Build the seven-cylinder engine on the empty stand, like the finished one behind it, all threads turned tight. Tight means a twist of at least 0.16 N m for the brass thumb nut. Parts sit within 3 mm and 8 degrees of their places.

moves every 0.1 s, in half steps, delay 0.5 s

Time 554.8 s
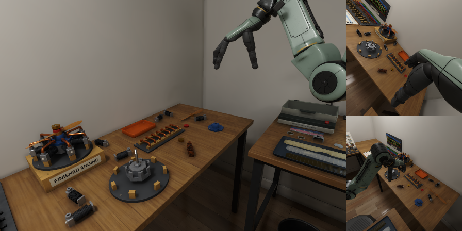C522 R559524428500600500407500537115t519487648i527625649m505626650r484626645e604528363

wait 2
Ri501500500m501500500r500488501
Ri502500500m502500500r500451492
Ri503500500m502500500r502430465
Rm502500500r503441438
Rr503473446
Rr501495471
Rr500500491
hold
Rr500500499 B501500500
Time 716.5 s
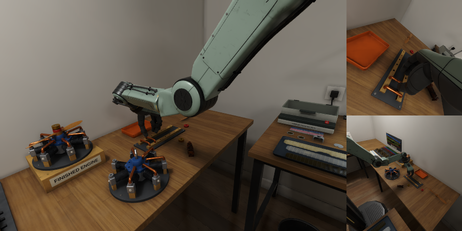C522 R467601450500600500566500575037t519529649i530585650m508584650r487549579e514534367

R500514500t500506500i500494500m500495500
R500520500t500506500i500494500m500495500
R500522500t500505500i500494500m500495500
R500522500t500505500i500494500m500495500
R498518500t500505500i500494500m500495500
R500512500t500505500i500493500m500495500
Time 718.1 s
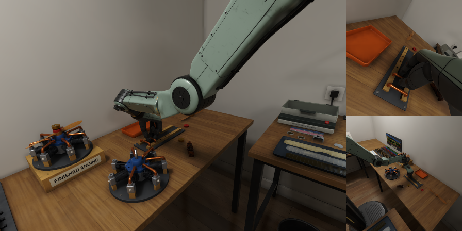C522 R467609450500600501566499575006t519542650i531566651m509567650r487549579e512533368

R500492500i496486495r500500497
R500478498498498500500r500500497
R498452490498494500500r500501497
R495432480500490500500i497487495r500501497
R492432464500482500500
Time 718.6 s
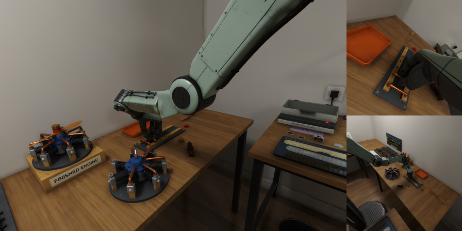C522 R467609450500600501566500575003t519544649i532565651m508566650r487549576e512533368

R488442448500474500500r500501497
R485448441500468500500
R481462423500458500500
R476478399500446500500t504523492r500501499
R471490379500438498500
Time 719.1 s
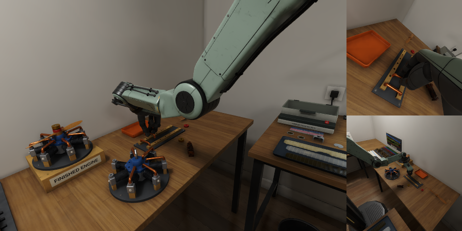C522 R467599448500600500563500578003t519543649i531564651m508566650r487549571e515536365

R468496371500432500500
R468502367498430500500
R468502367498430500500
R469502375498434500500
R471504385498438500500
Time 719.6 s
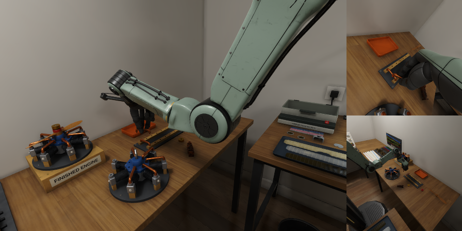C522 R462587429499600500531500595003t519543649i531564651m508566650r487551568e526546349

R476512407498450500500
R483528437498466502500
R490534464498480502500
R497528486
R500518496498498500500
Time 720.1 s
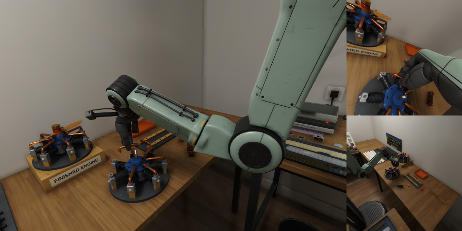C522 R453586393500600501468499595003t519543649i531564651m508566650r487551568e543552333

R500510498
hold
hold
hold
R502500498504508510500
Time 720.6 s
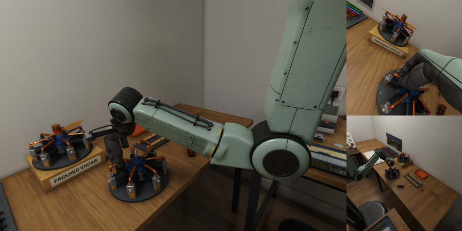C522 R449592378500600501443499582003t519543649i531564651m508566650r487551568e551553329

R504500496509514518500
R506502496507510514500
R502506500
R500508502
R498508502
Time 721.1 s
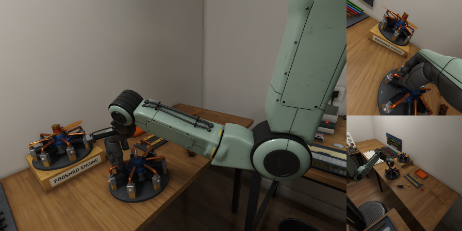C522 R449594378499600501443499582003t519543649i531564651m508566650r487551568e551553329

R500508500
R502508498
R502508498
R500508500
hold
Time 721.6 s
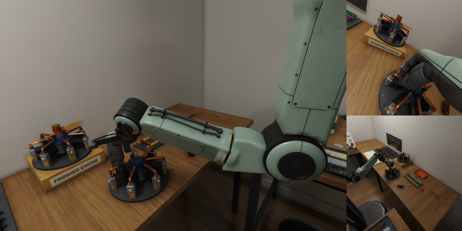C522 R450595378491599505449491585003t519543649i531564651m508566650r487551568e556554327

hold
Rt503517494i498490496m499493497
R500500500t501506498i499497499m500498499
Rt500499500i500501500m500501500
hold
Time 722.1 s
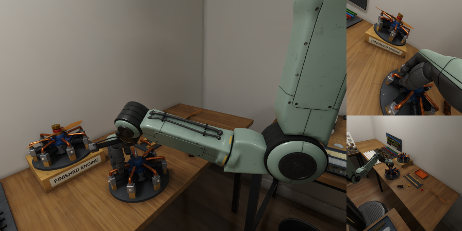C522 R450597378491599505449491585003t519543649i531564651m508566650r487551568e556554327

Ri500501500m500501500
Rt500499500m500501500
Rt500497500i499503500m500503500
Rt501494500i500512501m500507500r500499503
Ri500510499m500507500r500499506
Rt501498500i500505499m500504500r500499506
Rt500503500i500498499m500499500r500499507
R500492500t500500499i500501499m500501500r500499506
R500482502500502500500t500496499i500505499m500505500r500499504
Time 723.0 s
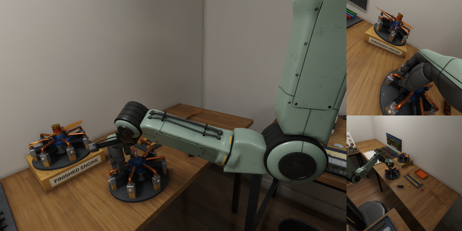C522 R450597378491600505449491585010t518539649i530568651m508570650r487551568e556554327

R501470512500506498500t500491500i500509500m500509500r500499502
R503462524500514498500t500492500i500508500m500508500
R508472548500528498500
R511488576498540498500
R516498597496552496500
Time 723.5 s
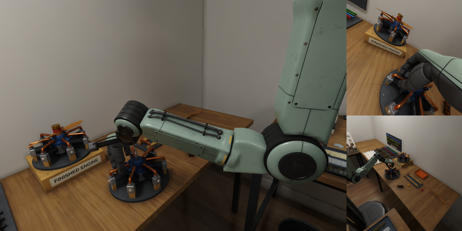C522 R450596378491599505449491585019t519537649i531575650m508575650r487549578e556554327

R519500615498562496500
R519500621498568496500
R519500623496568496500
R521500621496566496500
R521500619496564498500
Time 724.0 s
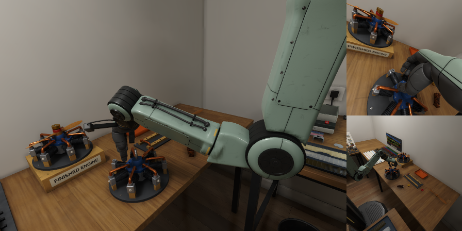C522 R452589391494600505472494596037t519529648i531584650m508584650r487548579e549553330

R518510603498558498500
R516522585498548498500
R511534566498536500500
R508546544500524500500
R505546524502514500500
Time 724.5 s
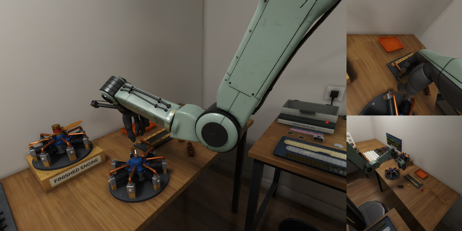C522 R458590424499600502534499594037t519528648i531584650m508584650r487548579e527547345

R502530510
R500514502
R500506500
hold
hold
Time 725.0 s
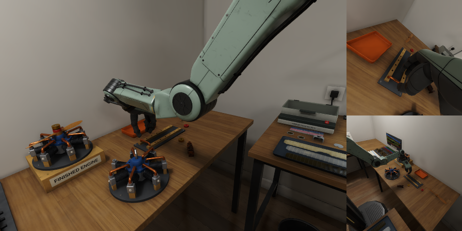C522 R461599443500600499565500576037t519528648i531584650m508584650r487548579e512535363

R500508498t500503500i500498500m500497500
R500514498t500505500i500496500m500495500
R500520498m500495500
R500522500t500504500i500496500m500495500
R500522500t500504500i500496500m500495500
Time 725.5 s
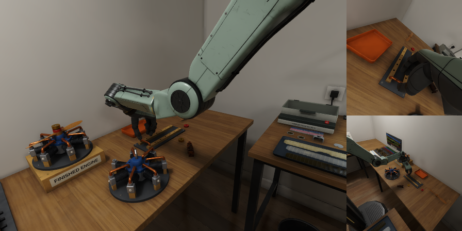C522 R461602444500600500566500575037t519528648i531584650m508584650r487548579e511534364

R500520502i500496500m500495500
R500514500t500503500i500496500m500495500
R500508500t500503500i500496500m500495500
Rt500504500i500496500m500495500
Rt500504500i500496500m500495500
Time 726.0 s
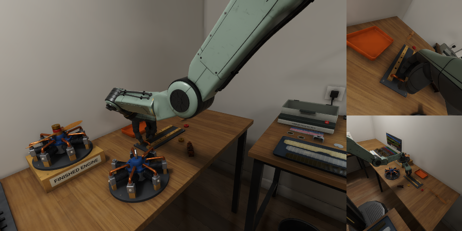C522 R461606443500600500566500575026t519534648i531579650m508578650r487548579e511534364

R500500500t500504500i500496500m500495500
Rt500504500i500496500m500495500
Rt500504500i500496500m500494500
Rt500499500i500496500m500500499
Ri500496500
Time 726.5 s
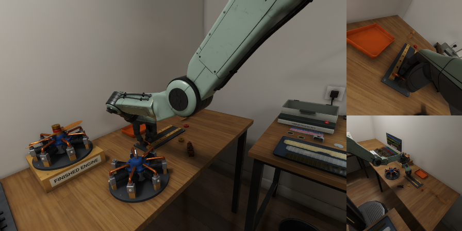C522 R461609444500600500566500575013t520539649i531573650m508570650r487548579e510533365

Ri500495500
Rt500502500i500499500m500499500
R500492500t501510498i499498499m499496499r500500499
R500482498t501518495i498495497m499493497r500500497
R498456492500498500500t502522492i498491496m499490495r500500496
